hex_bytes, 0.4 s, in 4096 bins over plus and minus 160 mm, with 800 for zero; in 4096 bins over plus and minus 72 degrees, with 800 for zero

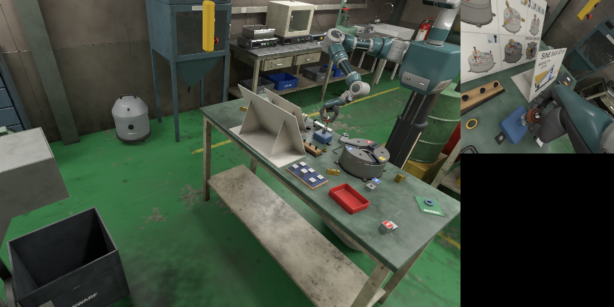R 563 665 1306, 1 100 0, -82 1 57, 26, tips 15 25 124, 25 65 125, 6 67 125, -10 42 56, -22 42 51. Base. Camera 1618, 3 58 82, 100 -6 0

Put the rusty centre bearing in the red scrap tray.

7F57FF6D1800800800E2B800800800800800800800800800800800800800800800800800800
